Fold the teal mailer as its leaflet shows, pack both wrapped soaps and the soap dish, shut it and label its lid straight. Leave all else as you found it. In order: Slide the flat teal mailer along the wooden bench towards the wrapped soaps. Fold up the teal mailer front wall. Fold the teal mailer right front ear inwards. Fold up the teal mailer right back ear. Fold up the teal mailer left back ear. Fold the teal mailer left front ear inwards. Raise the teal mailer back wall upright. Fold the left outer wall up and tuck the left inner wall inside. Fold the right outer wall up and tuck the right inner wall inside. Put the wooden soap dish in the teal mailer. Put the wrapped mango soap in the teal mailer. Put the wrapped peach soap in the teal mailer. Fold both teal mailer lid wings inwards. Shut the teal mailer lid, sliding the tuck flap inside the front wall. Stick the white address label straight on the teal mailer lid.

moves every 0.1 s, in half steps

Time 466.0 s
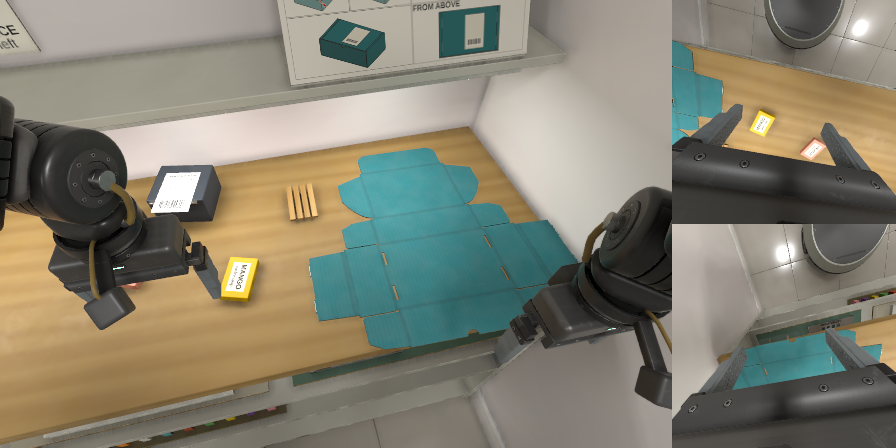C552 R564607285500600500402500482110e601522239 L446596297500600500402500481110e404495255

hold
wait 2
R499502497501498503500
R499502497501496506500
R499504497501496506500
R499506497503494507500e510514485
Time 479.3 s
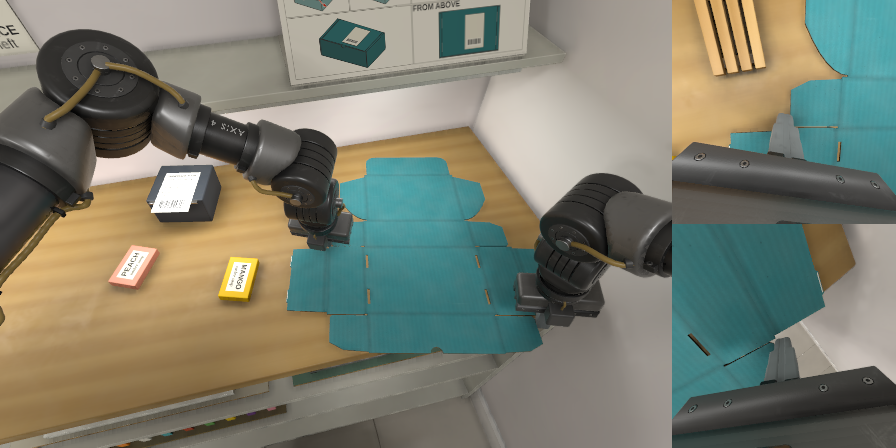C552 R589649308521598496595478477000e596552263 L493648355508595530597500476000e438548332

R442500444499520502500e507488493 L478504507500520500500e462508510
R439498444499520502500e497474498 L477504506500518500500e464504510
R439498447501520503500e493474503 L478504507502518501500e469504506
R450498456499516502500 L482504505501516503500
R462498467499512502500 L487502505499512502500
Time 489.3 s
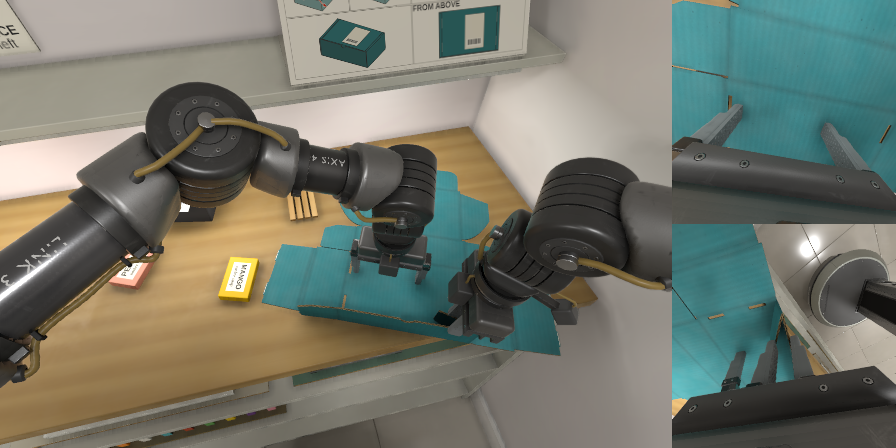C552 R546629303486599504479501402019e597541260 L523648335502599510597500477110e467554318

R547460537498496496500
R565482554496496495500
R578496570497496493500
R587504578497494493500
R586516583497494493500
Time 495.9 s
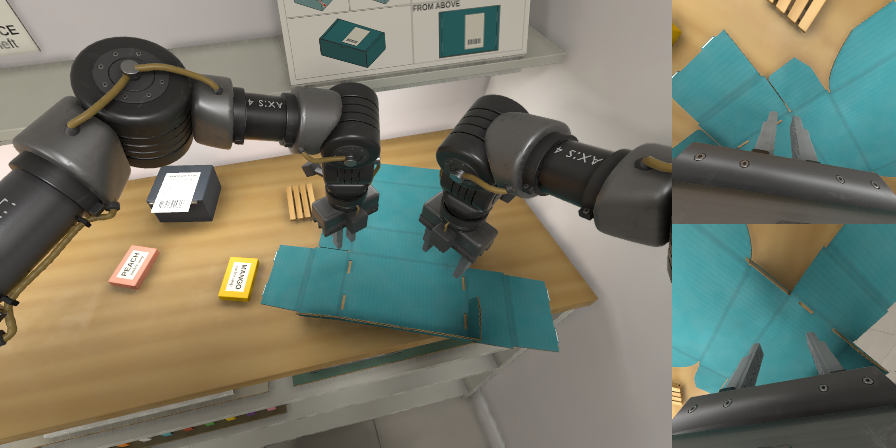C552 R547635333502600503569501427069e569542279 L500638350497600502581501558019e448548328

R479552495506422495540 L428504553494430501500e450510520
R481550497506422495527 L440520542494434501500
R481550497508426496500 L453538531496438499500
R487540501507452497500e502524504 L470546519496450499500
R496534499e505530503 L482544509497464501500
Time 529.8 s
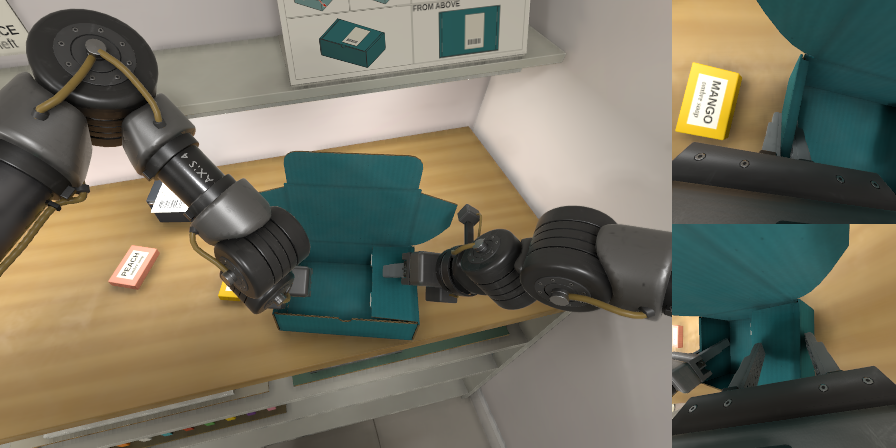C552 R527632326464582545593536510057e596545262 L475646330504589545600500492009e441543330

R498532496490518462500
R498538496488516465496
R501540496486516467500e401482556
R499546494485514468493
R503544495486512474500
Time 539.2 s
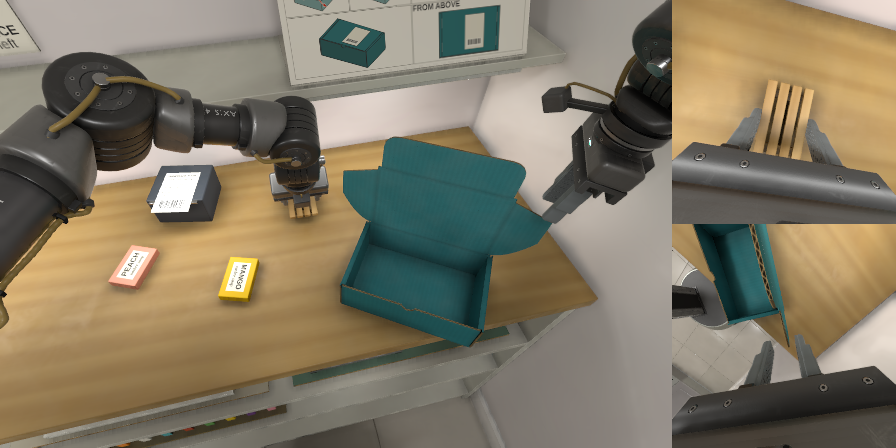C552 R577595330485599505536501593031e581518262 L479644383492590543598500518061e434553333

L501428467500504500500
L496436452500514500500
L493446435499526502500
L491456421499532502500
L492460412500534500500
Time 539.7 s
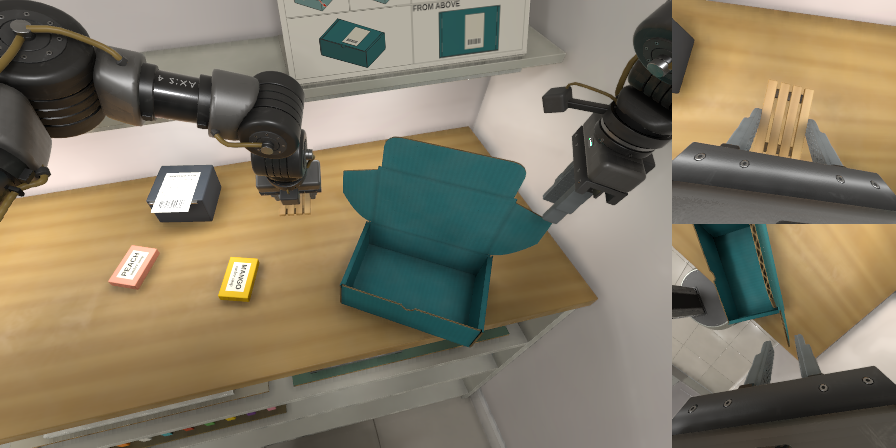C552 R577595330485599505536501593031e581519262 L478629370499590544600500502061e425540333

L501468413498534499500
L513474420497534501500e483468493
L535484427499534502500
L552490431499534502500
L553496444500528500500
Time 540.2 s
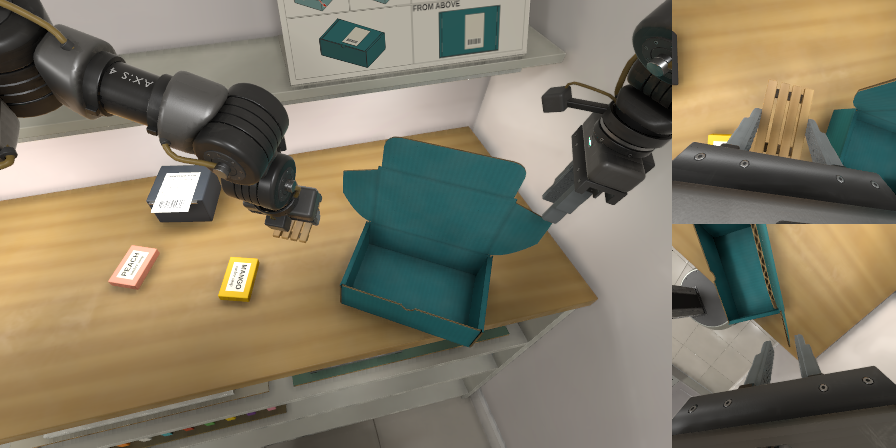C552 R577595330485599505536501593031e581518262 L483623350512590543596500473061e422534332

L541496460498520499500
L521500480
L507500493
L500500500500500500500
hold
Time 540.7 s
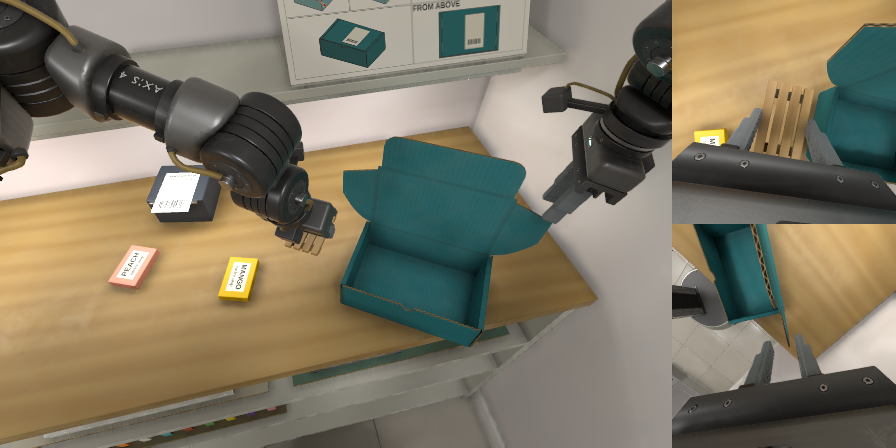C552 R577595330485599505536501593031e581518262 L488623345516590541594500465061e425534331

hold
L526498491
L553498483
L583500474
L601500469e598500472
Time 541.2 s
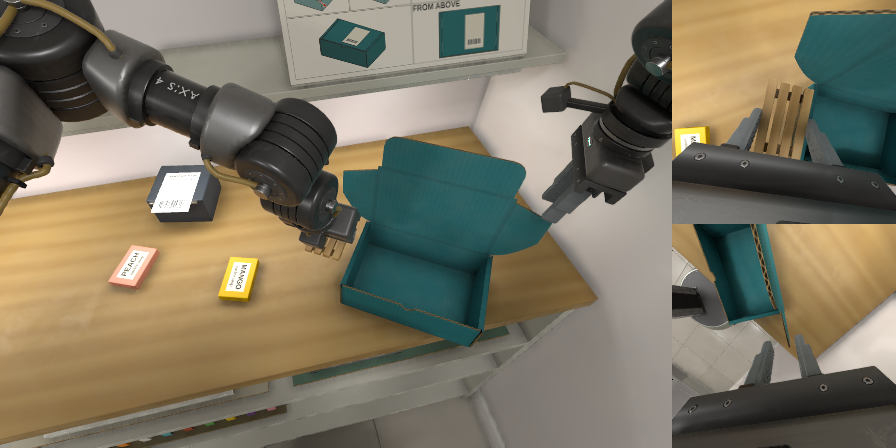C552 R577595330485599505536501593031e581518262 L500622341515590541594500465061e435534329

L607500466e604500464
L606500465
L592504471
L576510477
L552526487
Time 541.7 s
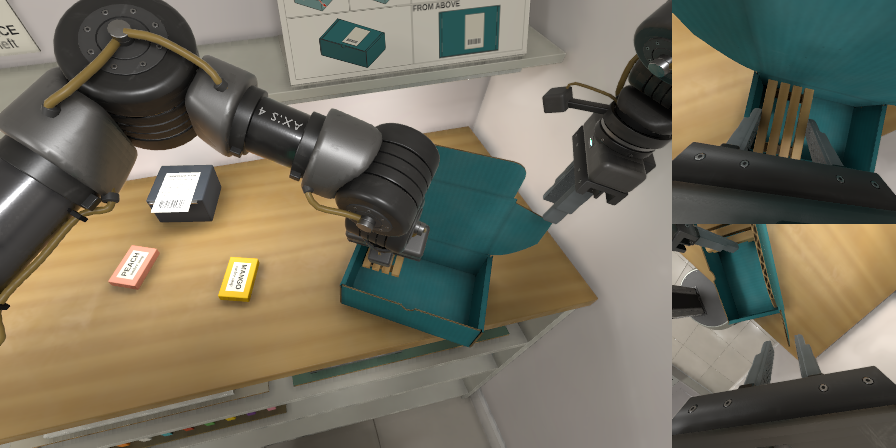C552 R577595330485599505536501593031e581518262 L523624334515590541594500465061e458536320

L532544495
L514574505
L506592509
L502588508
L503564507
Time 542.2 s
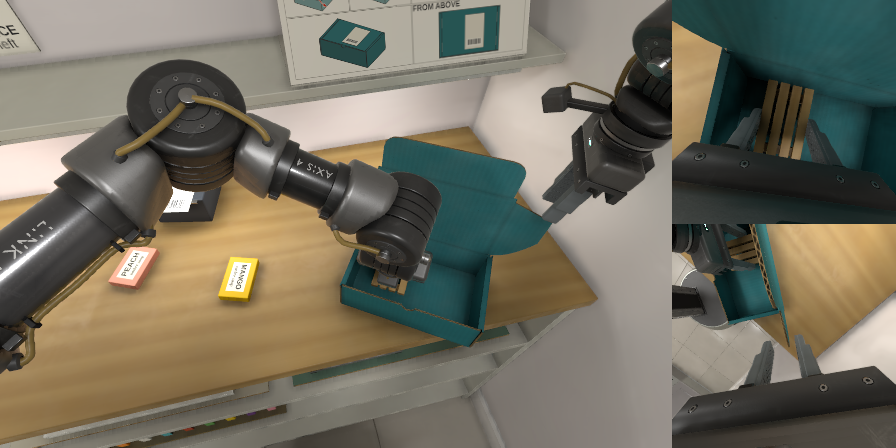C552 R577595330485599505536501593031e581518262 L527643335515590541594500465061e464550320

L501540503
L500526500501500498511
hold
L500504500500500500500
hold
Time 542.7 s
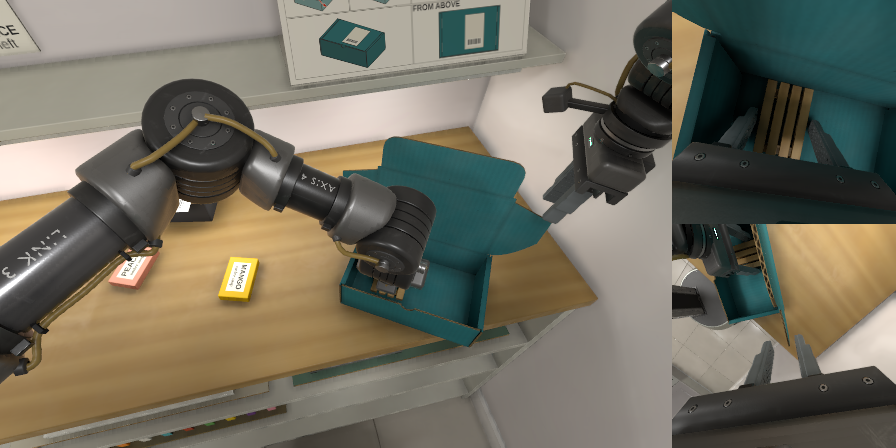C552 R577595330485599505536501593031e581518262 L527647335516590541594500465072e465554320

L498496499
L498474496e496474499
L497446491e494456498
L493418486e491436496
L488406482500500500508
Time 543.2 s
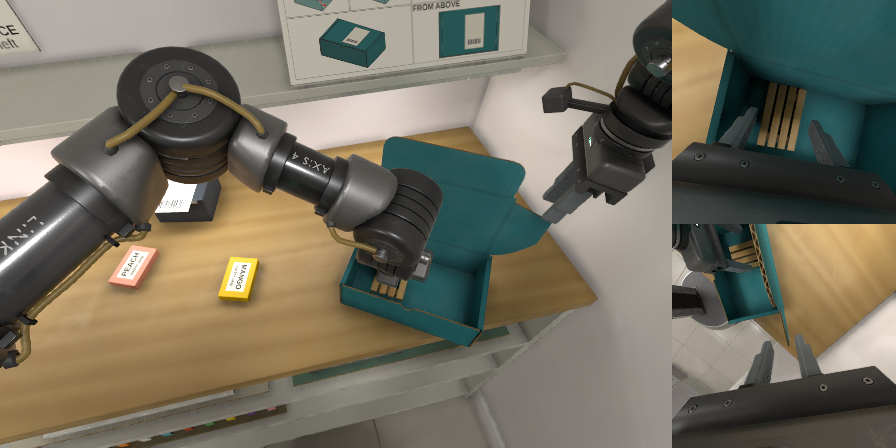C552 R577595330485599505536501593031e581518262 L526635333516590541594500465072e464547319

L477418487
L464440493500498500500
L441464501499494502500e461448507
L419478505499490502500e449450511
L400488509499488502500e432462522
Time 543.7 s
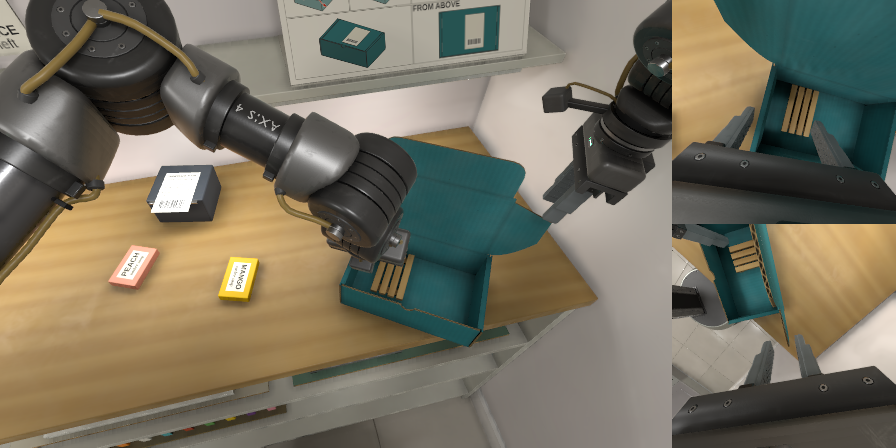C552 R577595330485599505536501593031e581518262 L512624333514590542595500469080e455532321

L388494511498488499500e418478529
L386496512498488499500
L383500508499488502500
L385508499499488502500e431482513
L388516487499488502500e441476506
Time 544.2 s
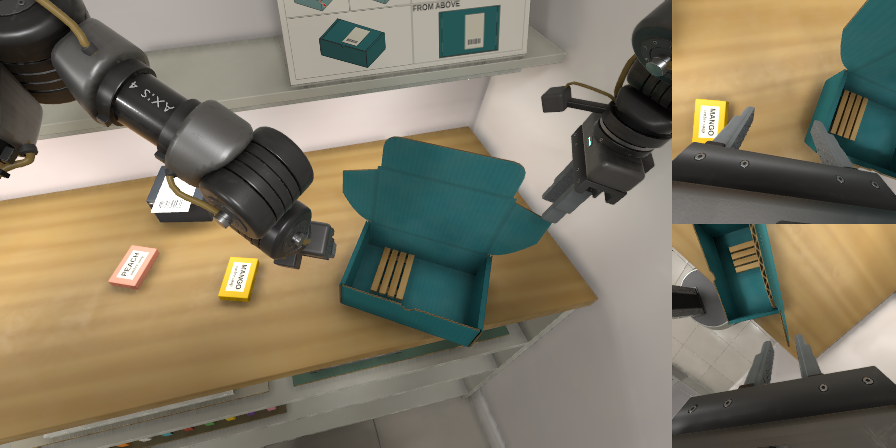C552 R577595330485599505536501593031e581518262 L483624334510590542598499479080e434528327

L389522478499488502500e448486506
L388528473499486502500e449502511
L390530474499486502500e452512513
L394528474499488502500e453516512
L416522477499492502500e462516510
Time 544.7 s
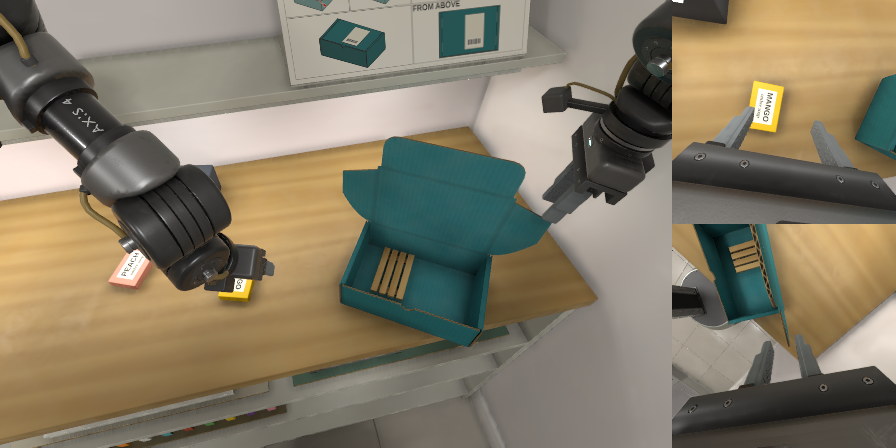C552 R577595330485599505536501593031e581518262 L456631328505590542599500489080e421528330

L442516482499494502500e473510508
L470508491500496500500
hold
hold
hold
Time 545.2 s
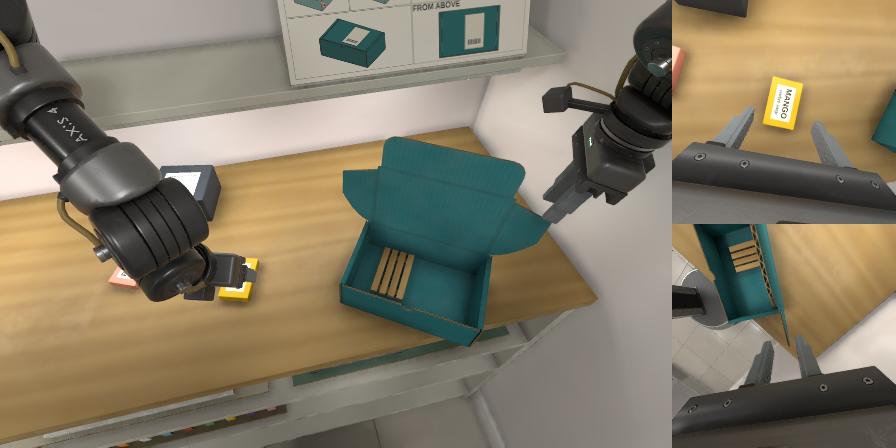C552 R577595330485599505536501593031e581518262 L451632326504590542600500491080e418530331

hold
L500518507
L500538517
L500560529
L499566533
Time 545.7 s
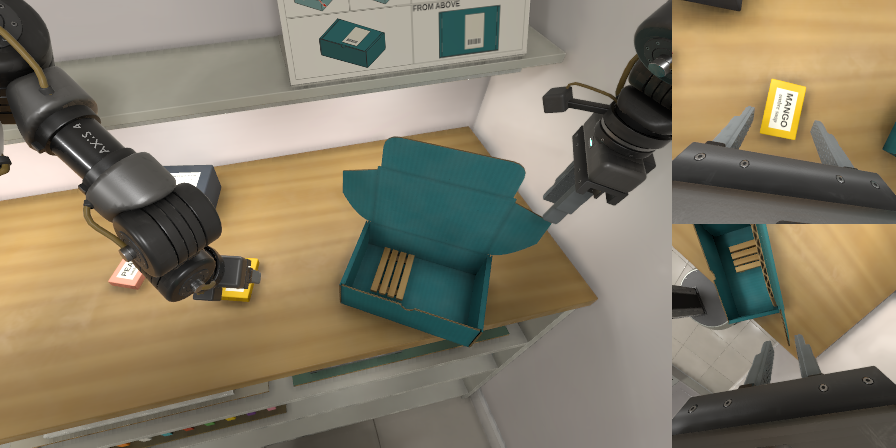C552 R577595330485599505536500593031e581518262 L451641330504591542600500491080e416537333

L500558529
L499542519500500500500
L502522508
L501506503
hold
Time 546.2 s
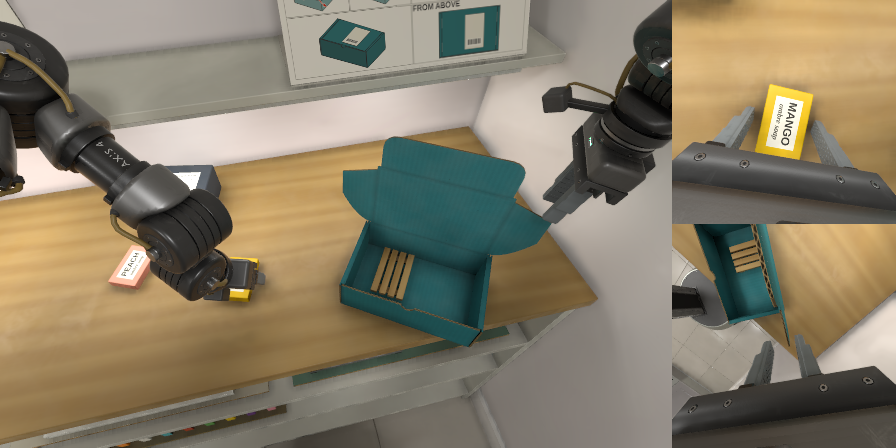C552 R577595330485599505536500593031e581518262 L451648334504591542600500491080e413546335

R500500500 L500500500500500500473
hold
hold
hold
L499496497
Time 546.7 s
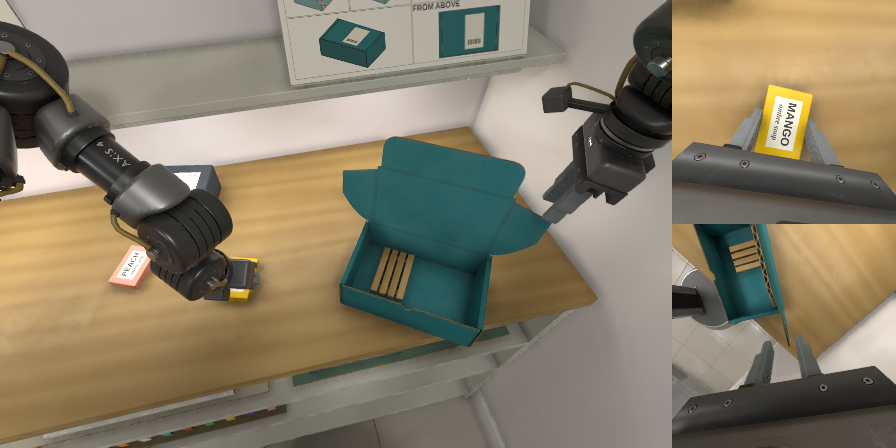C552 R577595330485599505536501593031e581518262 L451648334504591542600500491057e413546335

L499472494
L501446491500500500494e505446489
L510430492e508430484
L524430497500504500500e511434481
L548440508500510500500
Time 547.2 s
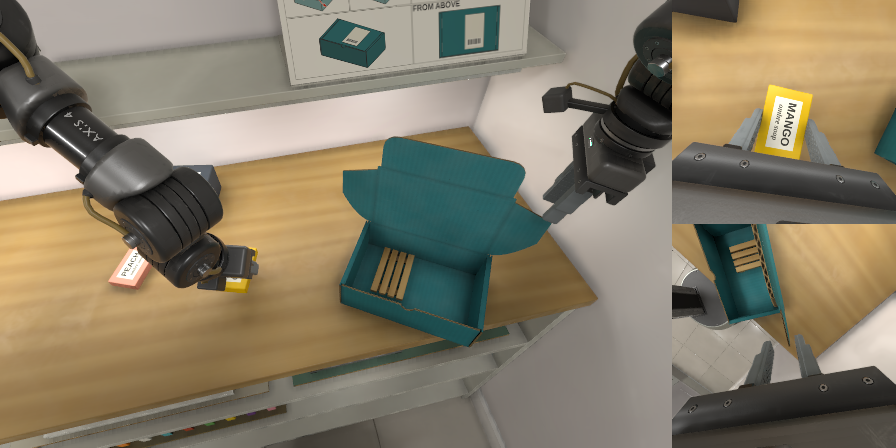C552 R577595330485599505536501593031e581518262 L454635333504591542599500490057e414535333

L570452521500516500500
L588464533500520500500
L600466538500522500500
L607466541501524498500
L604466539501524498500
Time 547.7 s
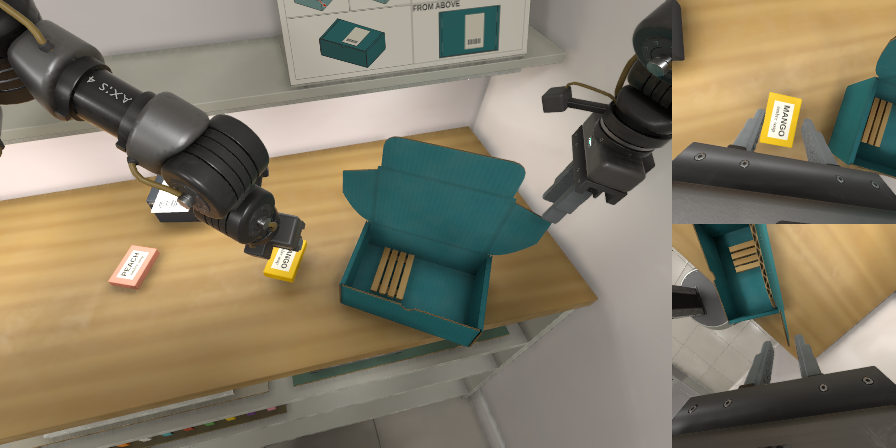C552 R577595330485599505536501593031e581518262 L477626341512591540596500472051e421529330

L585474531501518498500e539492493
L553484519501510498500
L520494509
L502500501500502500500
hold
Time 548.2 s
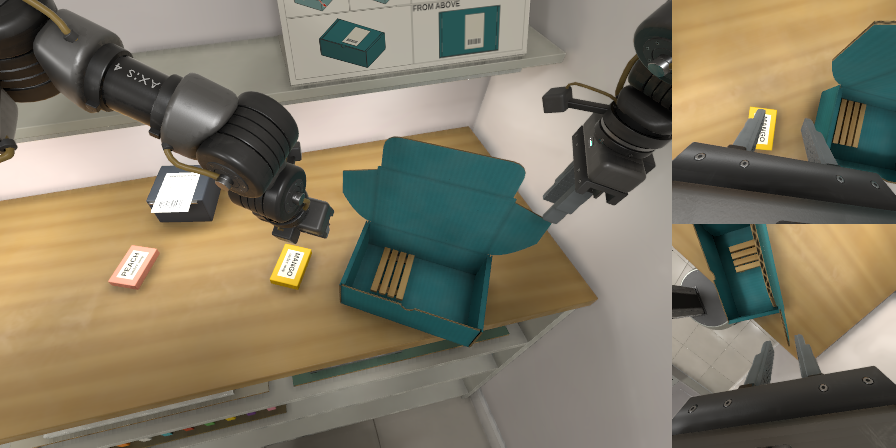C552 R577595330485599505536501593031e581518262 L487623345515591540594500465051e426528329

hold
hold
L486520488500496500528
L470542477500494500500
L453566466500490500500
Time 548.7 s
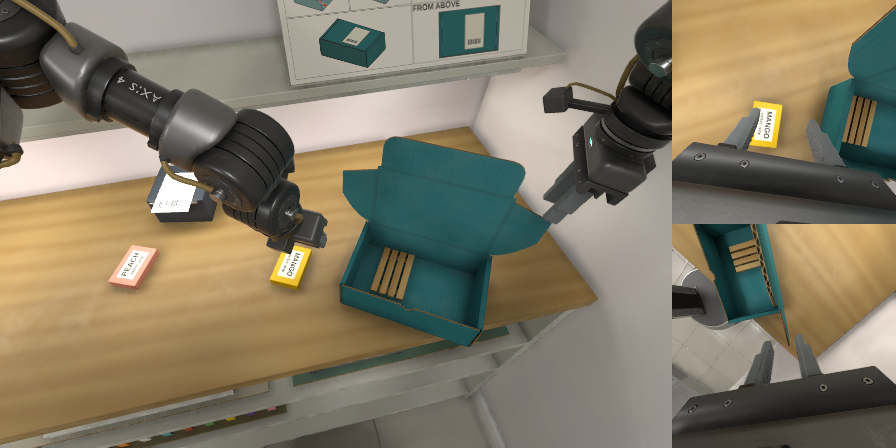C552 R577595330485599505536501593031e581518262 L483628342513591540595500468072e426531330

L451576465500488500500
L461578476500490500500
L478570493
L492560509500498500500e503546509
L500548514
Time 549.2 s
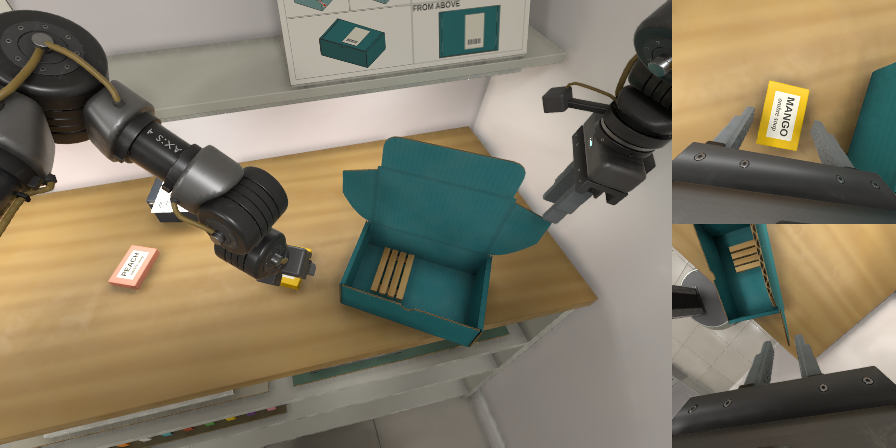C552 R577595330485599505536501593031e581518262 L476646339511591541596500473079e426544334

L504526512
hold
hold
L500500500500500500474
hold
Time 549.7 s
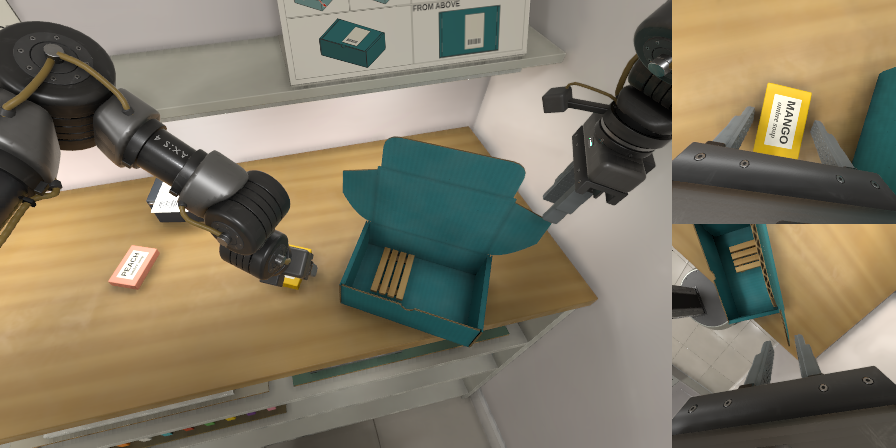C552 R577595330485599505536501593031e581518262 L477648340511591541596500473079e426547334

hold
hold
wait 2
L498494499
L499472494500500500494
L500446493
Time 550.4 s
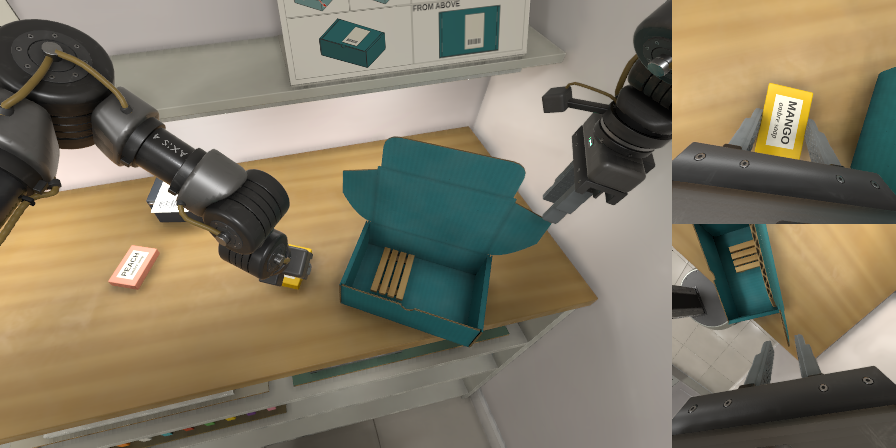C552 R577595330485599505536501593031e581518262 L476647340511591540596500473057e426545334

L507424493
L516418498500504500500
L536418515500508500500
L550428529500512500500e504450483
L551444532500512500500
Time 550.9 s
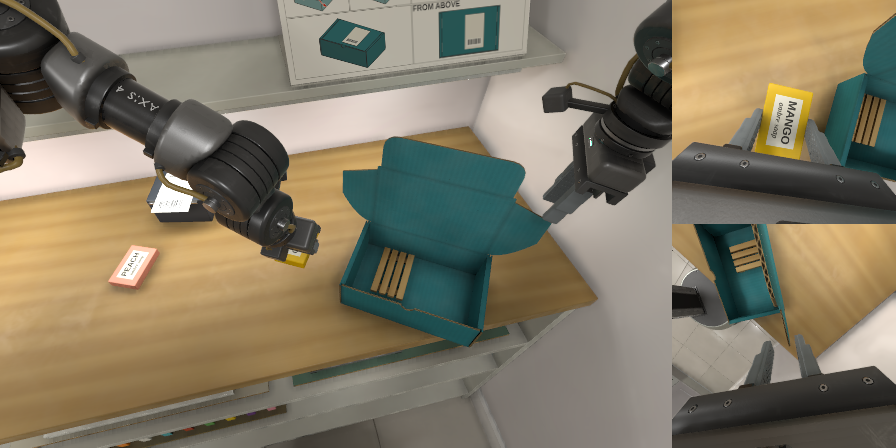C552 R577595330485599505536500593031e581518262 L482628342513591540595500469057e425531331

L542460524501510498500
L524478511501506498500
hold
hold
hold
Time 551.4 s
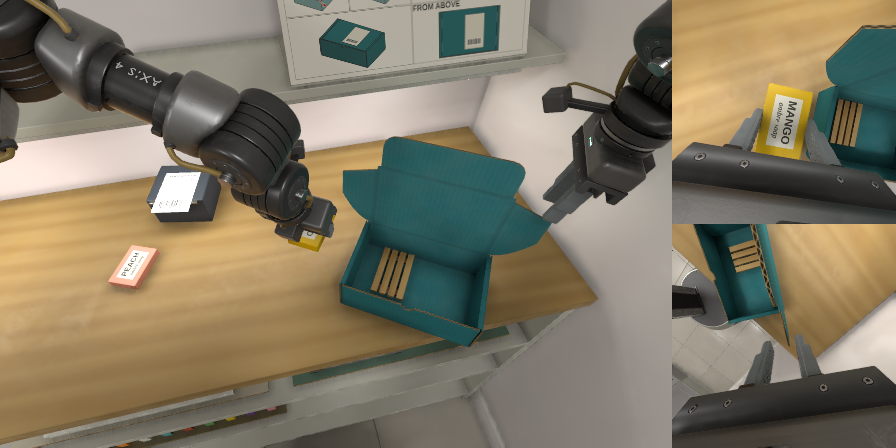C552 R577595330485599505536501593031e581518262 L488622345516591539593500464057e426528329

hold
L523500491
L550500483
L580498472
L597498467
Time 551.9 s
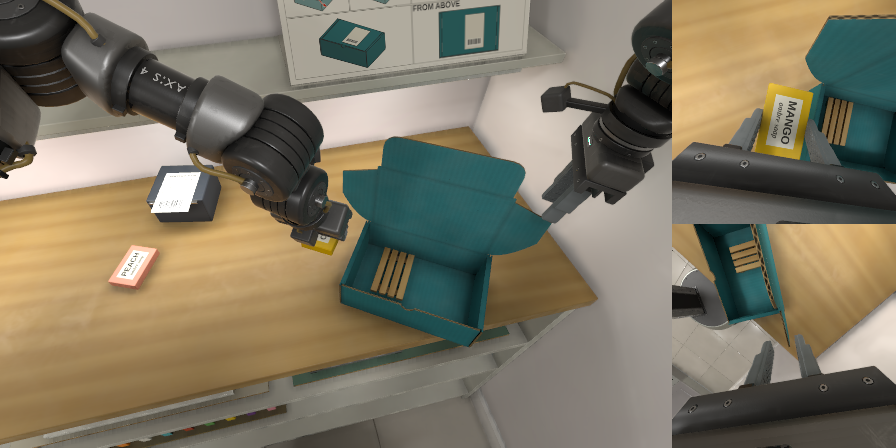C552 R577595330485599505536501593031e581518262 L497622342515591539593500464057e435529328

L604498464e604504464
L604498464e603504459
L604498464
L604498464
L604498464
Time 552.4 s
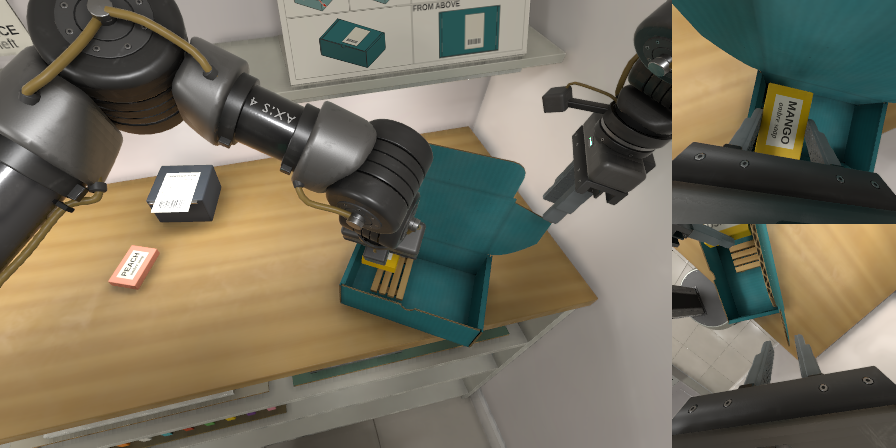C552 R577595330485599505536501593031e581518262 L523622333515591539593500464057e460531318

L601498465
L588504470
L568512478
L544528489
L526546498
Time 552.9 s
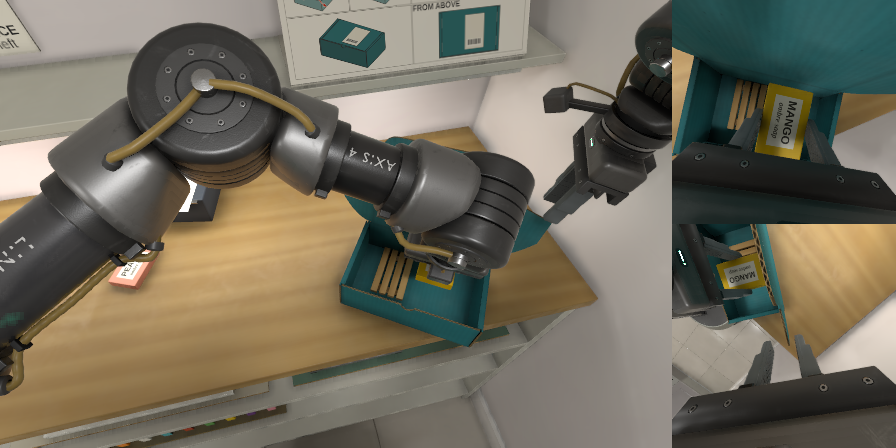C552 R577595330485599505536501593031e581518262 L543625327515591539593500464057e477538306

L514572505e519564501
L506590509e512588511
L503584507e504584512
L501562506e503562507
L499538502e504532501
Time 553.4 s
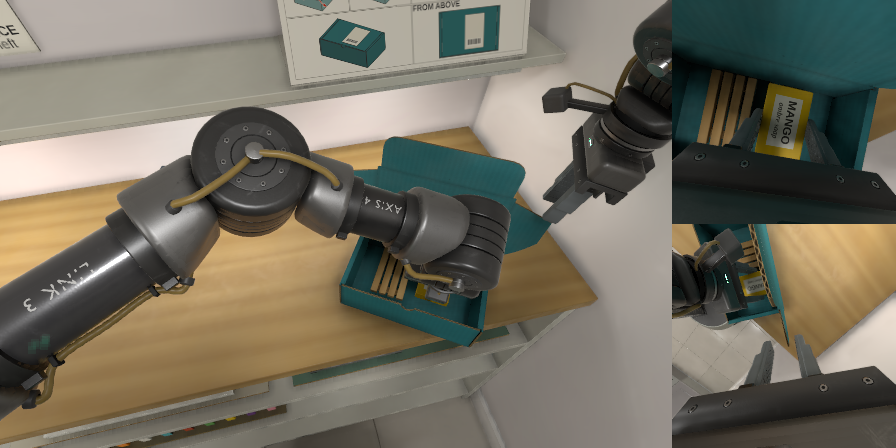C552 R577595330485599505536501593031e581518262 L545644328515591539593500464057e480555307

L498524499500500500512e504516498
L498512499e503512499
Le500504500
hold
L500496500
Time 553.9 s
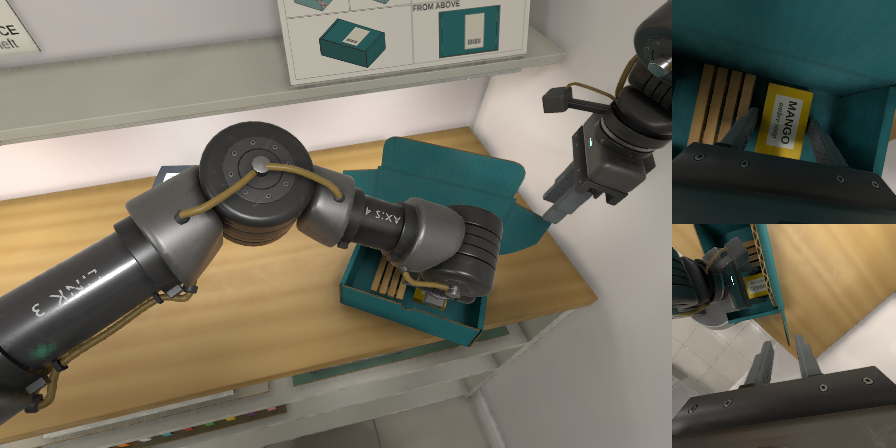C552 R577595330485599505536501593031e581518262 L545647328515591539593500464069e480558307

L499472494
L495444489
L493416486
L487408484500500500510
L478418490
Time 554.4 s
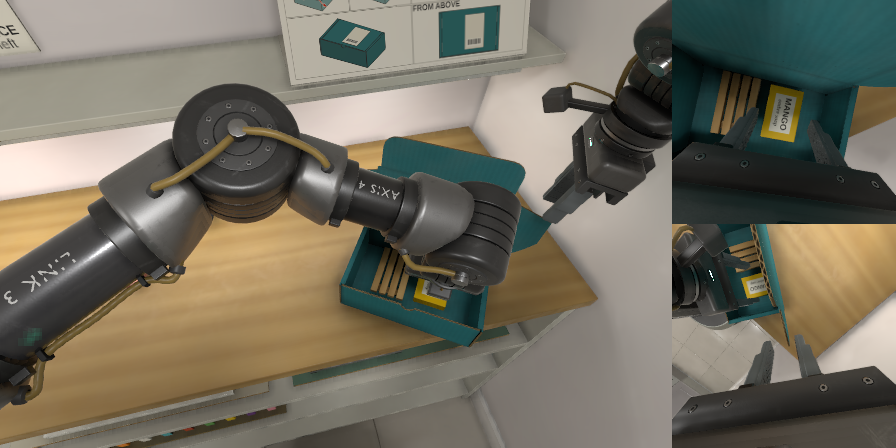C552 R577595330485599505536501593031e581518262 L544633326515591539593500464069e478547308

L463440497
L441464508500498500500e455454527
L418480517500496500500e440452534
L399492524499496502500e426464544
L388494526499496502500e416462545
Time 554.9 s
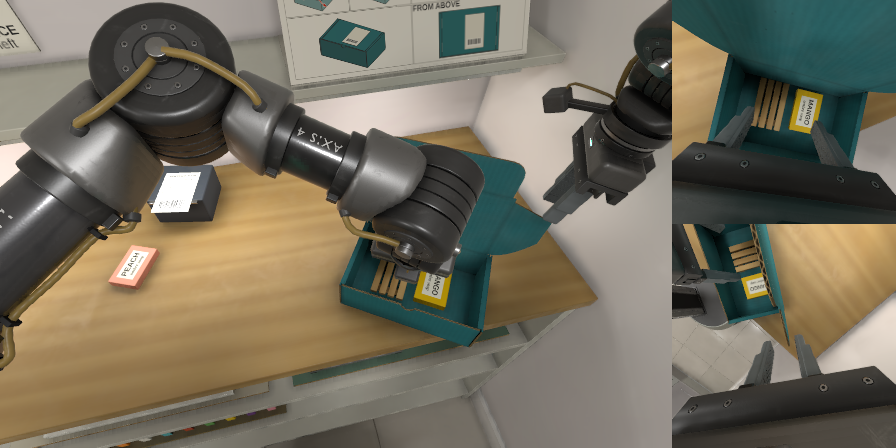C552 R577595330485599505536501593031e581518262 L528624328515590540594500466079e465536316

L384494528499496502500e414458538
L386496526500496500500e410466536
L388498526500496500500e406478535
L386496526499494502500
L386498522
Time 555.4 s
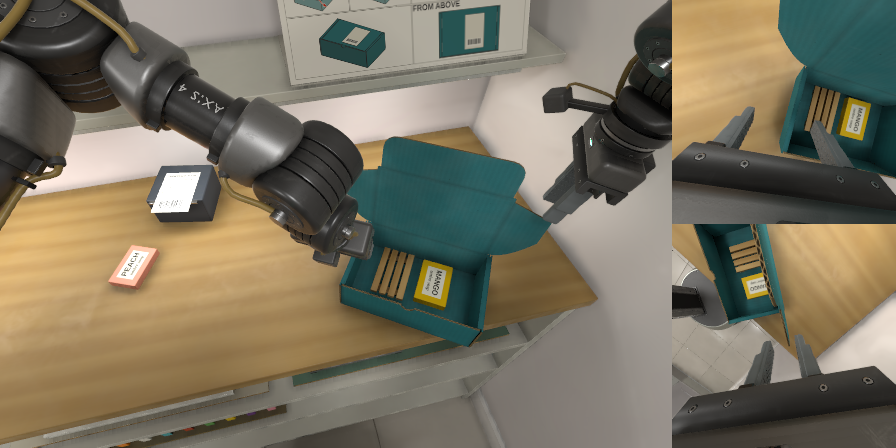C552 R577595330485599505536501593031e581518262 L499623335513590541595500469079e441528325

L385502516499496502500
L385506509500496500500
L385510502500494500500
L382512495e402502509
L385512495500496500500e401502503
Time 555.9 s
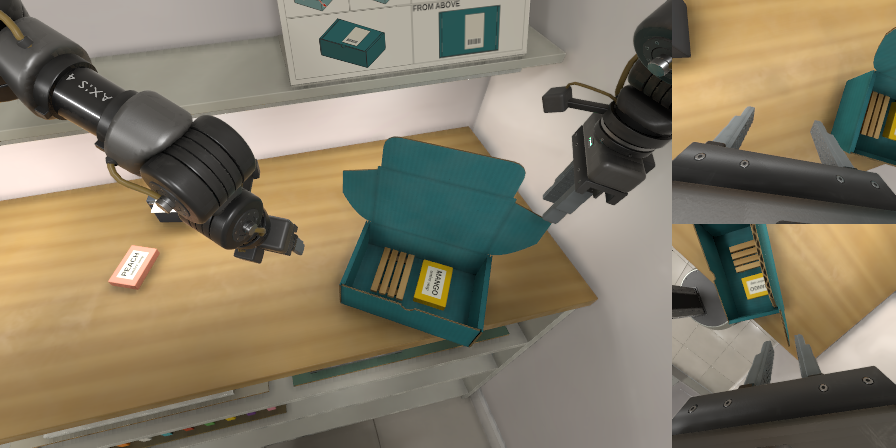C552 R577595330485599505536501593031e581518262 L470624337512591541596500473079e416529330

L385512495499496502500
L384512494499496502500
L384512494500496500500
L382512495500494500500
L382512495
